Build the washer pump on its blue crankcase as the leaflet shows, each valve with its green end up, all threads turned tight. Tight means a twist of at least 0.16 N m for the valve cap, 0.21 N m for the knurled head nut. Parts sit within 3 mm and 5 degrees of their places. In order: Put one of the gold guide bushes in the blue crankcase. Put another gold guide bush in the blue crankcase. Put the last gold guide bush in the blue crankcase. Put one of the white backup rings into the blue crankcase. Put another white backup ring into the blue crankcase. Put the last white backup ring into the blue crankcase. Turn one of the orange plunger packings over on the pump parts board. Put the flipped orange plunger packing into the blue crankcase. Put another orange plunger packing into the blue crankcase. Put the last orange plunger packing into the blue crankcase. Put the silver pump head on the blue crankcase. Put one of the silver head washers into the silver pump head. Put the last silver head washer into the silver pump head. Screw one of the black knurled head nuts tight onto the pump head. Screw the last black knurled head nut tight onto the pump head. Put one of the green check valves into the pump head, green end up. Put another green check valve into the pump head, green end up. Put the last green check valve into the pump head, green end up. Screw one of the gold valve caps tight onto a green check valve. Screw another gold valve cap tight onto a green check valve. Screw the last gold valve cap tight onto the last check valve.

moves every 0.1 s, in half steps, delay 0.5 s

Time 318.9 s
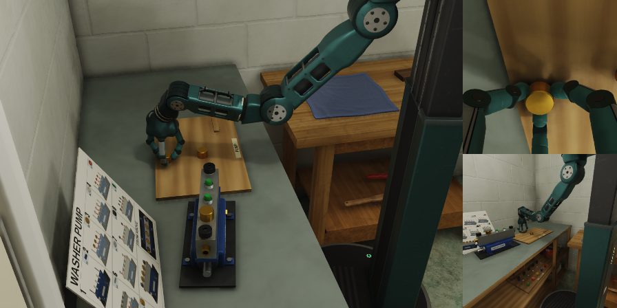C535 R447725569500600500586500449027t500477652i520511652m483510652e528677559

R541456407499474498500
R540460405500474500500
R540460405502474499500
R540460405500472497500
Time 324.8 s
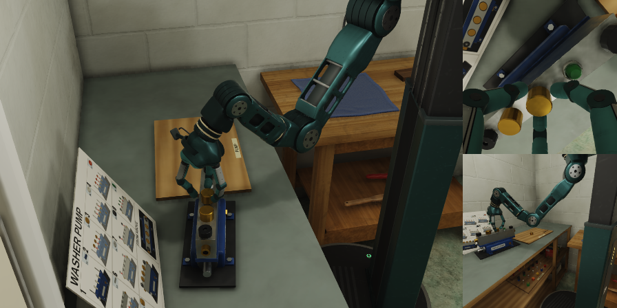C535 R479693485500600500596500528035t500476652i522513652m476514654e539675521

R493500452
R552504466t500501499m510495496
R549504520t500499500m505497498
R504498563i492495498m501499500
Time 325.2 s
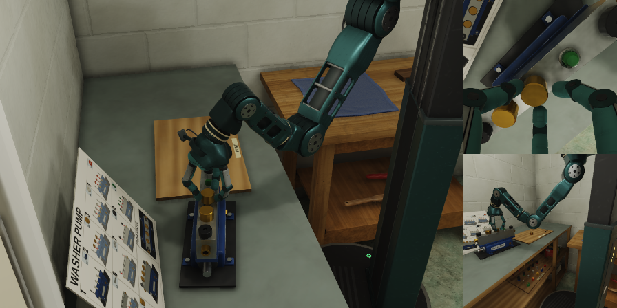C535 R484693489500600500596500528035t500471654i521512652m479512653e540678524

R458500534i497498499
R445502472t500508498
R492502451i501500500
R554504468t500501500m509495497
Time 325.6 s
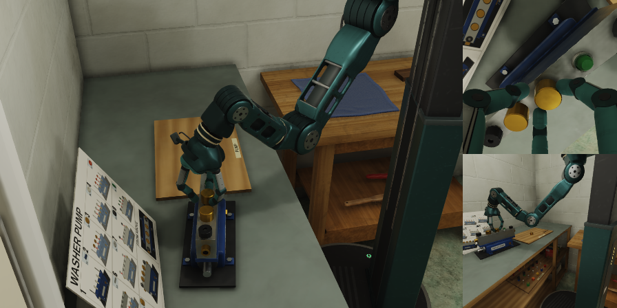C535 R486694483500600500596500528034t500476652i526515653m481511652e542678522

R549504520
R503500562i492495498m501499500
R458502534i497498499
R446502474t500508497m499500500
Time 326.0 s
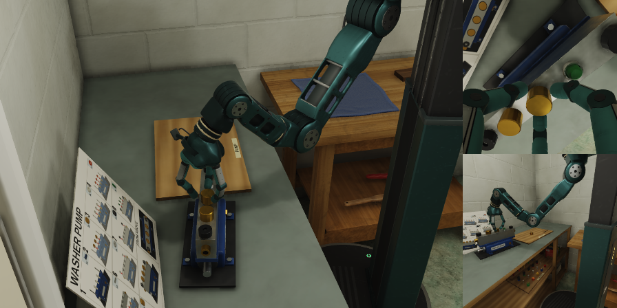C535 R479693485500600500596500528035t500476652i522513652m476514654e539675521

R493500452m506497498
R554504468t500500499m509495496
R549504520t500499500m505497498
R503500562t500499501i492496498m501499500
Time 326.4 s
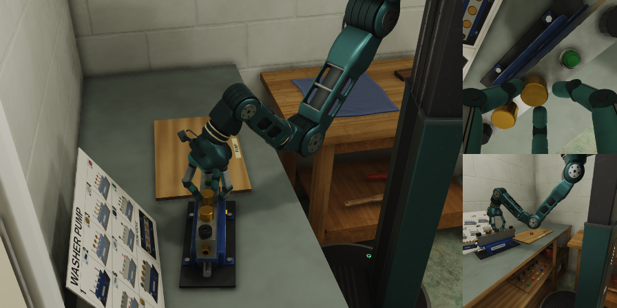C535 R484694489500600500596500528035t500471654i521512652m479512653e540678524

R458502534
R446502474t500508498i499500500m499500501
R493500449
R552504466t500501500m510494497
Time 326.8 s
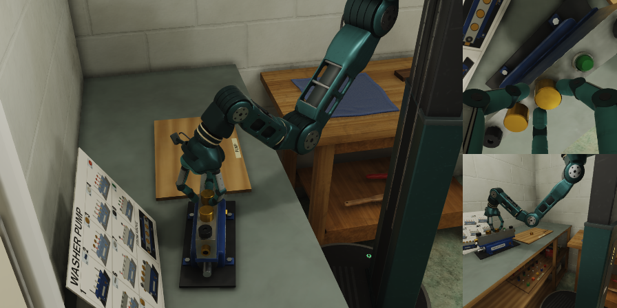C535 R486694483500600500596500528034t500475652i525515653m481511652e543678522

R548504518t500499500m505497498
R503498562t500499500i492496497m501499499
R458498534i497498499
R445500475t500508498i499500500
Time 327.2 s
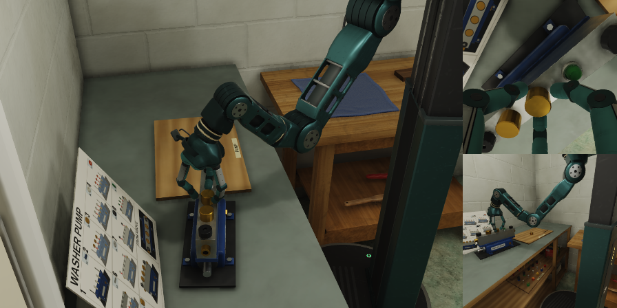C535 R480694485500600500596500528035t500476652i521512652m476514654e539675521

R492498451
R552502466t500501500m510494497
R549502520
R504498563i492495497m501499500
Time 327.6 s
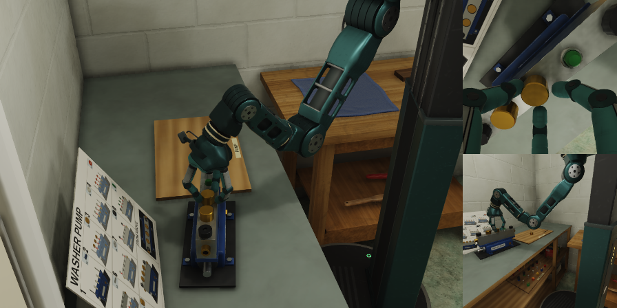C535 R484694489500600500596500528034t500471653i521512652m480512653e540678525

R458500534i497498499
R446500474t500508498i499500500
R493498449t500503499
R552502466t500500499m510494496
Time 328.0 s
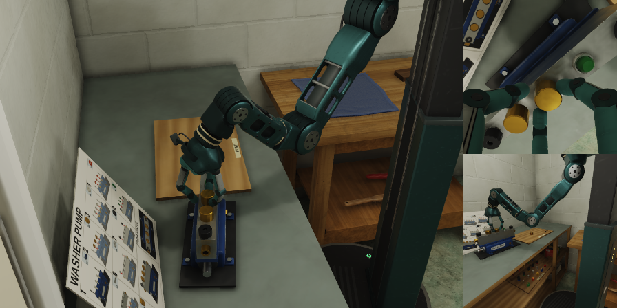C535 R485695483500600500596500528034t500476652i525515653m481511652e543678523

R548504518t500499500m504497498
R507498563498498501500t500499500i492496497m501500499
R485500545502486499500i497498499m499500501
R485500494500474497500t500509498i499500500
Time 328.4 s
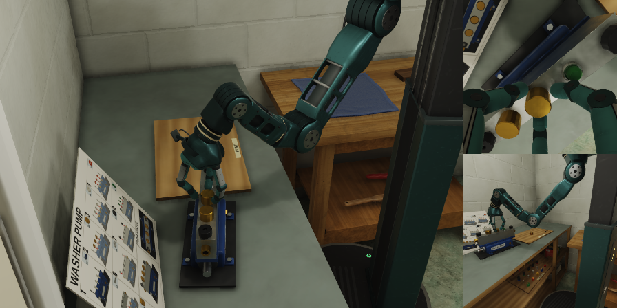C535 R480694485500600500596500528035t500476652i521512652m476514654e539675521

R489500473500480500500t500508498
R495500478
R498500488t500505498m504498498
Rt500503499m504498498
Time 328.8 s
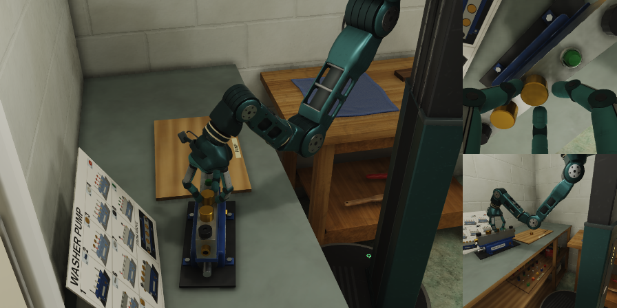C535 R485694490499600500595501530034t500469654i521512652m481511652e542679526

hold
hold
R501502502t500499500i498499500m502499499
R501504502t500498501i496498500m501500500
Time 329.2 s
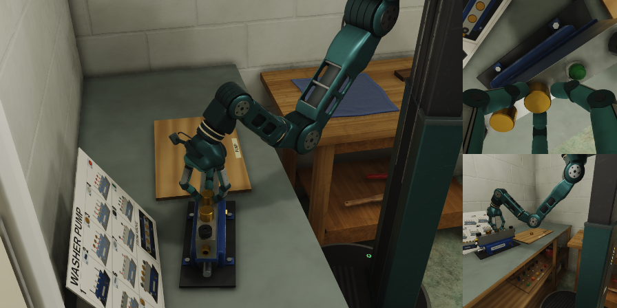C535 R483694486500600500591500541031t500477652i521512652m479512653e540678524

Rt500505499i493496497m508496497
R498502501499502498500t500518492i477487487m523487487
R500502500499512498500t500524488i472484481m530483480
R500500500500524500500
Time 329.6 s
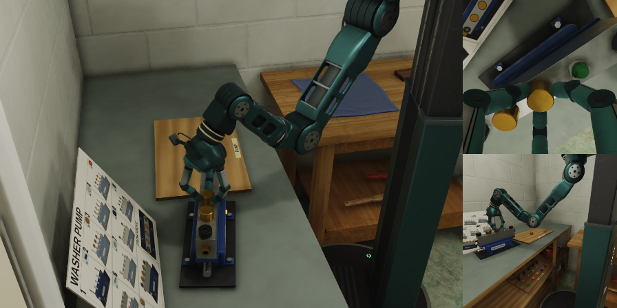C535 R483694486500600500591500541030t500477652i521512652m480512653e541678524

R500500500501532502500t500521489
R500498500500532500500t500524487i470483479m531482478
R500498500500532500500t500527484i467481475m535480473
R500500500500532500500t500530481i464479471m537479469
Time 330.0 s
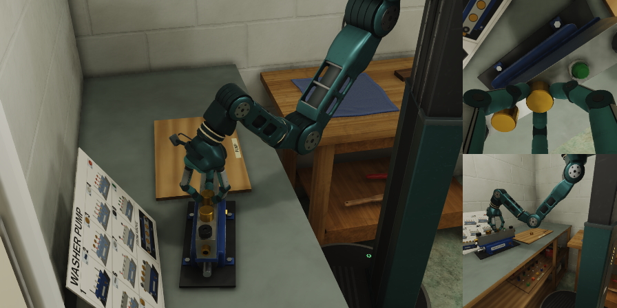C535 R483695486500600500592500539026t500479652i519511652m481511652e541678524

R500498500500524500500t500529482
R500498500500516500500m537479470
R500498500500512500500
R500498500500512500500
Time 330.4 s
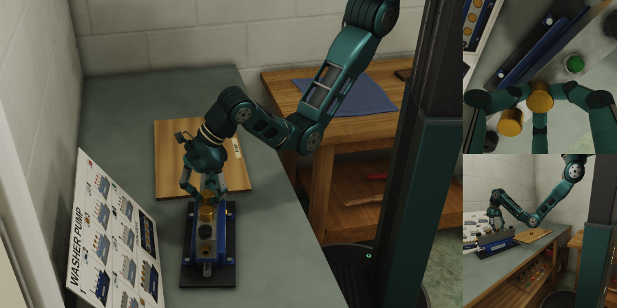C535 R483695486500600500598500518025t500479651i518511651m482510652e541677522

R500498500500512500500
R500498500500512500500
R500498500501514502500
R501498502501514502500
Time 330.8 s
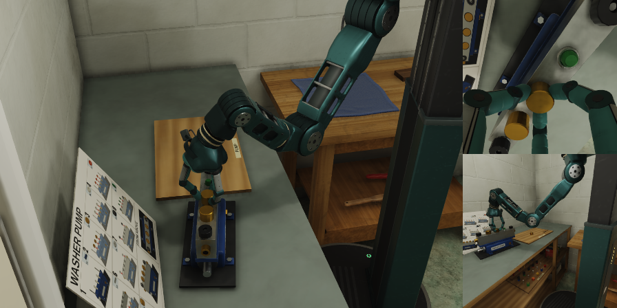C535 R483695486500600500600500502025t500479651i518511651m482510651e541676521

R501498502500514500500
R500498500500514500500
R500500500500496500500
hold
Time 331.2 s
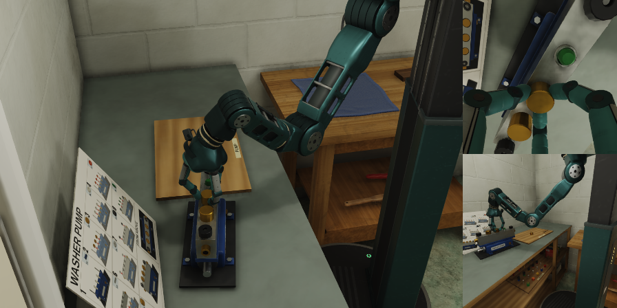C535 R483695486500600500600500496025t500480651i518511651m482510651e541676520

hold
hold
hold
R501500502500514500500
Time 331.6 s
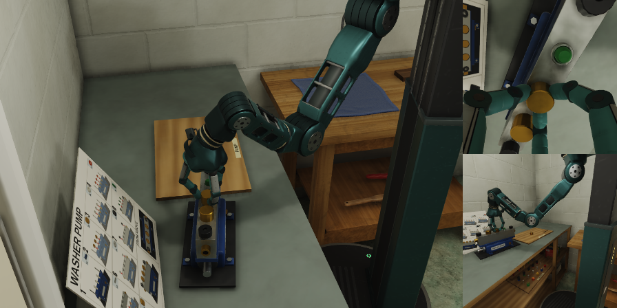C535 R483695486500600500600500490025t500480651i519511651m482510651e541676520

R501500502500522500500
R500500500500518500500i463480472m538480470
Ri463480472m538480470
Ri464480472m538480470
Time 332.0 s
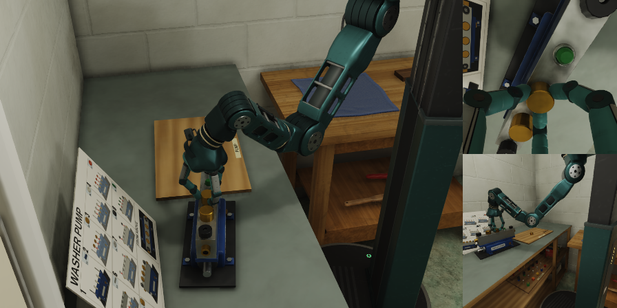C535 R483695486500600500600500494025t500480651i519511651m482510651e541676520

Ri463480472m538480470
Rt500522488i471484481m531484479
R501498502t500508497i489494495m512494495
R501496502t500499500i500500501m500500501
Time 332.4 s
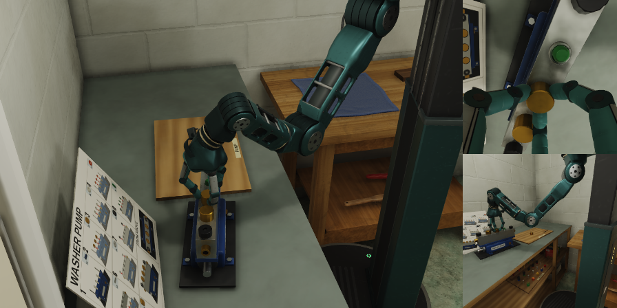C535 R483695486500600500599500485025t500479651i519511651m482510651e541675519

R500492500t500499500i501500500m499500500
R501488502t500499499i501501499m499501499
R501476507t500499499i501501499m499501499
R499464518501504502500t500495500i505503500m495503500
R496464549501508502500t500488501i510506501m488507500
R494470579501512502500i510506501m489506500
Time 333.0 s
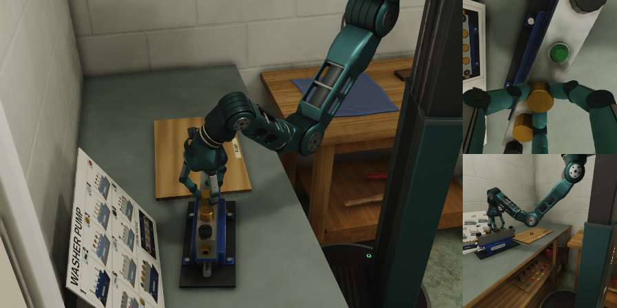C535 R483694486500600500599500484030t500477652i520512652m480511653e541675519

R494484596500514500500m493504500
R494498602500514500500
R492508603501516502500t500499500
R492510603501516502500
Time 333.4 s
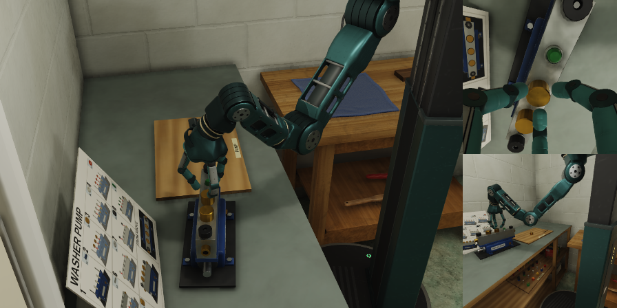C535 R482687493499600500598501480047t500468652i527516652m472516652e539674519

R492512603501514502500
R492512603500516503500
R492512603500516503500
R494512602502514503500
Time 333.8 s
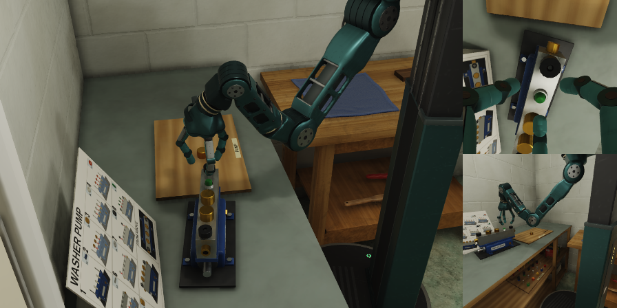C535 R481687513498600500595502470056t500464652i532518653m468518652e537678530

R494512602501514502500
R494514602501516502500
R492516603500516503500
R493522600500516503500
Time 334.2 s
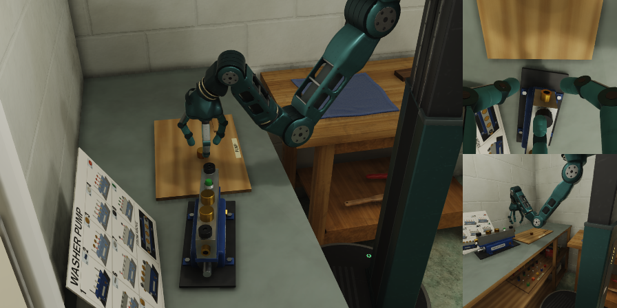C535 R479689535496600500591504459056t500464652i532518653m468518652e538682542

R493536595501514502500
R495552583501512502500
R496568557501508502500
R498580530501504502500
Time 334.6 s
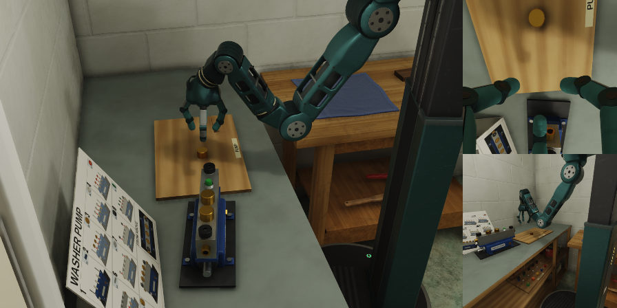C535 R478692558495600500586505449056t500464652i532518653m468518652e539685553

R499576511501502502500
R500564503
R500546500
R502530499
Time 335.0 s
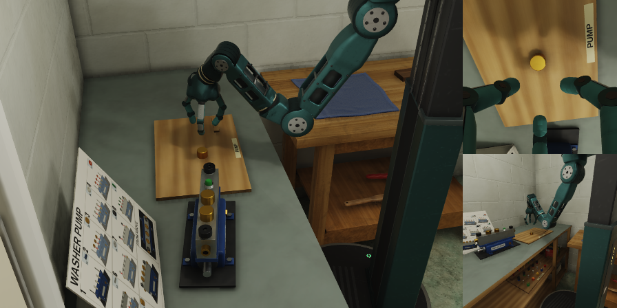C535 R477703575494600501581505441056t500464652i532518653m468518652e545688561

R500514500
hold
hold
hold
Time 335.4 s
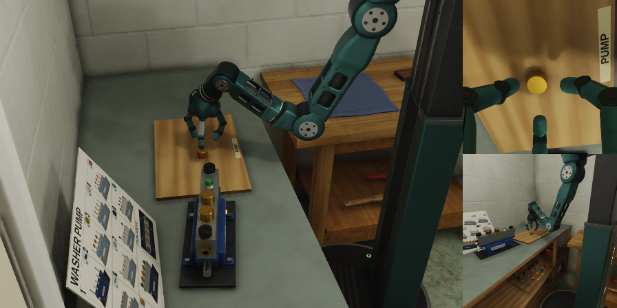C535 R476717577494600501580506441056t500464652i532518653m468518652e552692561

R493514498t500504500i496497500m504498500
R489528496500498500500
R492532496t500504500i496497500m504498500
R497528500t500504500i496497500m504498500
R500520500t500504500i496497500m504498500
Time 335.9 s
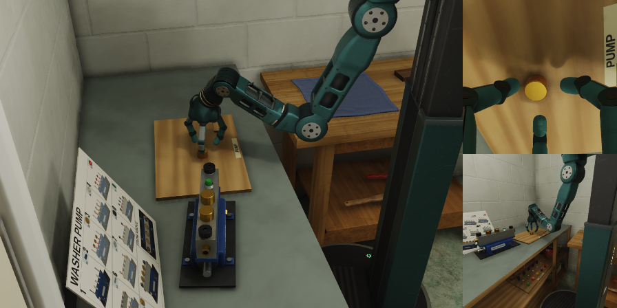C535 R476719577493600501580506441056t500464652i532518653m468518652e553692560

R500512500t500504500i496497500m504498500
R500508500t500504500i496497500m504498500
Rt500504500i496497500m504498500
Rt500504500i496498500m504498500
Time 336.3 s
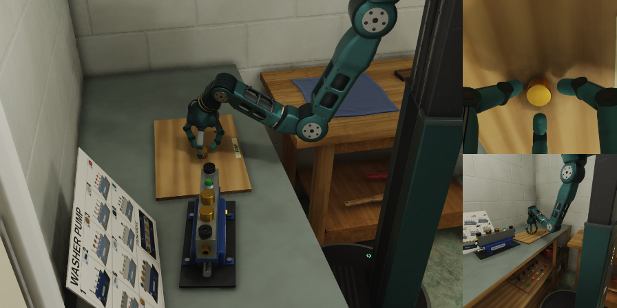C535 R475725576494600501581506441048t500468652i528516652m472516652e554693560

Rt500504500i496498500m504498500
Rt500504500i496498500m504498500
Rt500498500i501500500m504498500
Rt500502499i496498498m504498498
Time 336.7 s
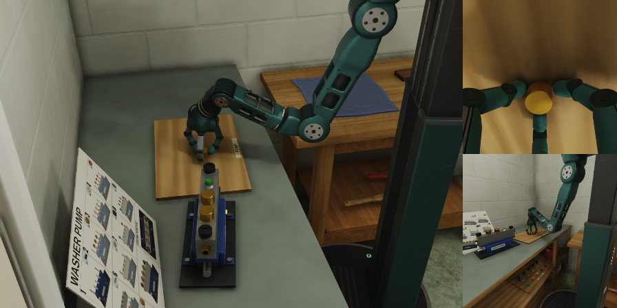C535 R475727576493600501581506441037t500473652i523513652m477514652e555693560

Rt500508497i490494495m509495495
Rt500513495i484491492m515492492
Rt500513495i483490492m515491492
R500498500t500512495i484491492
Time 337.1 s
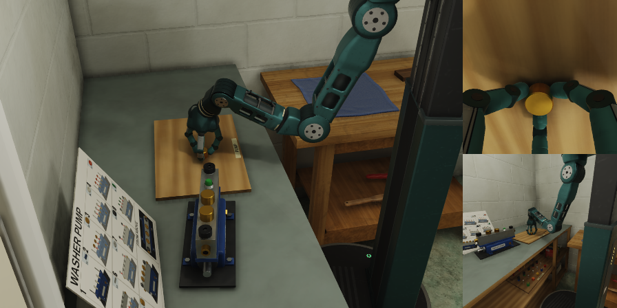C535 R475727576493600501581506441030t500476652i520512653m480512653e555693560

R500486500
R500468500
R500440500
R500418497
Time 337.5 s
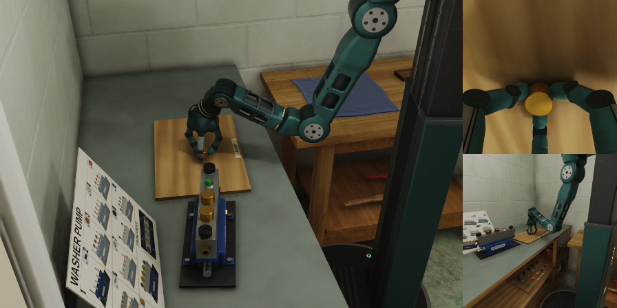C535 R475727576493600501581506441027t500477652i519511652m482511652e555693560

R500406484500496500500
R502408468500490500500
R507422441500484500500
R509440419500478500500
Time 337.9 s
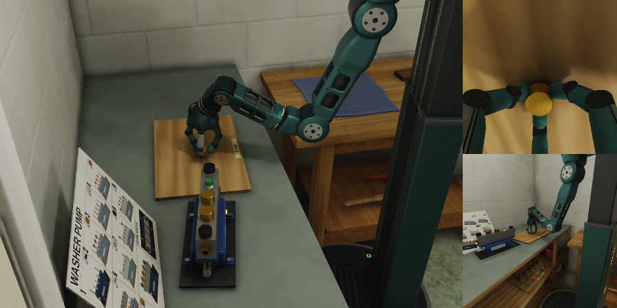C535 R475723576493600501581506441027t500477652i519511652m482511652e553692560

R511456404500474497500
R512466399500474497500
R511474397499474498500
R511476397497472500500
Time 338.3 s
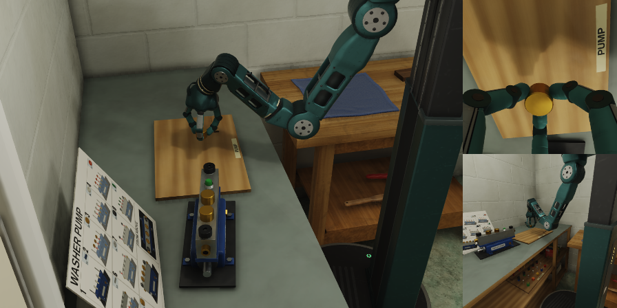C535 R475703571492600501583507445027t500477652i519511652m482511652e545688558

R511478397500472500500
R511478397500472500500
R512478396499472498500
R513480398497472500500
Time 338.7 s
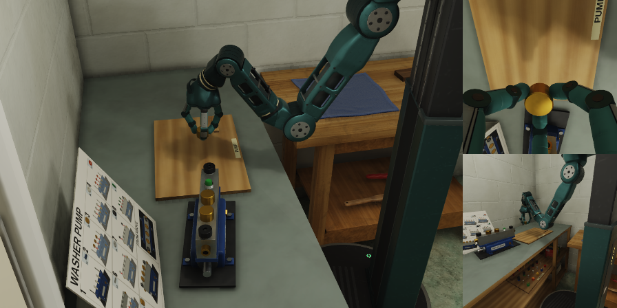C535 R478694550493600500592506462027t500477652i519511652m482511652e542686549

R510484403498474501500
R509492411498476501500i484492492m515492493
R509502424500480500500i484492492m515492493
R507512441500486500500i484492492m515492493
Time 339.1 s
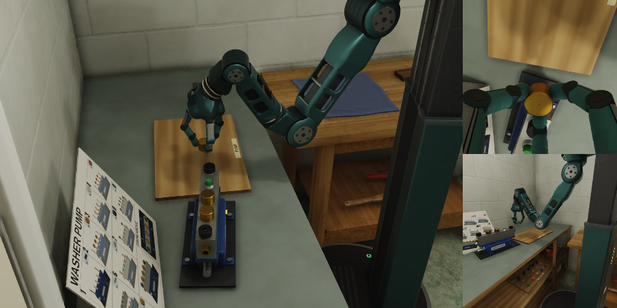C535 R480689528493600499598506483027t500477652i519511652m482511652e540683539

R504518466497492500500i484492492m514492493
R502520486497496500500i484492492
R500512497i484492492
R500504500i484493492
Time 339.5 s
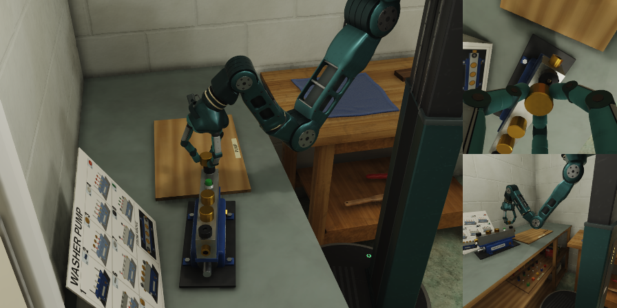C535 R483687507493600497600507502027t500477652i519511652m482511652e541681530

Ri484493492
Ri484493492
Ri484493492m514493493
R501506502i484493492m514493493
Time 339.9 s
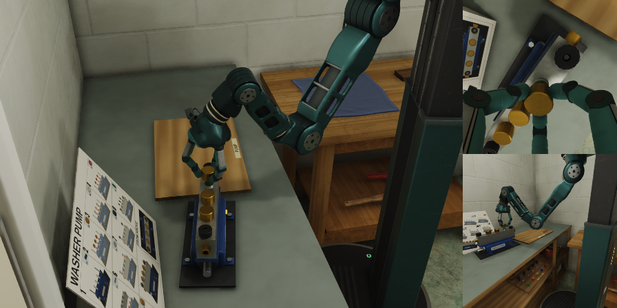C535 R483690500494600497600506507027t500477652i519511652m482511652e543681529

R501514502i484493492m514493493
R501518502i483493492m515493493
R500516500i483493492m514493493
R500512500i483493492m514493493
R500508500i483493492m514493493
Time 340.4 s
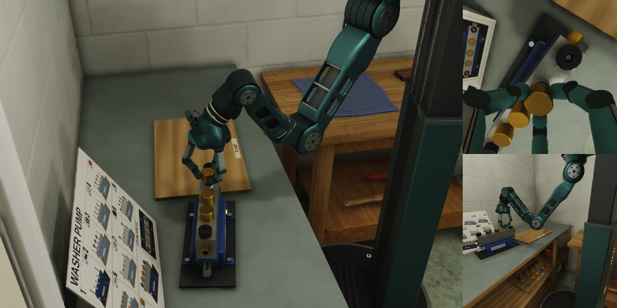C535 R483691500494600496600506507027t500477652i519511652m482511652e543682530

R500504500i483493492m514493493
Ri483493492m514493493
Ri483493492m514493493
Ri483493492m514493493
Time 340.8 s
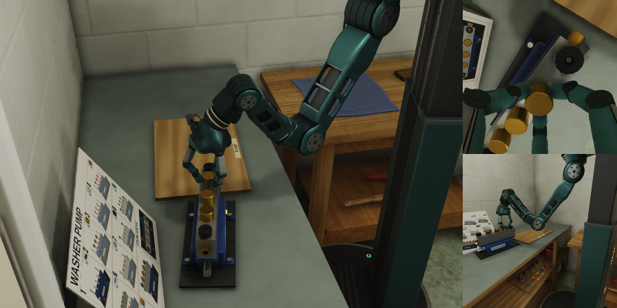C535 R483694500494600496600506507027t500477652i519511652m482511652e545683531

R501502504502498499500t500509496i487495494m511495495
R511494524505498493500t500503499i496498499m504498499
R513488538508500488500t500499500i501500500m499500500
R477490513507502489500t500501499i504502501
R448492473
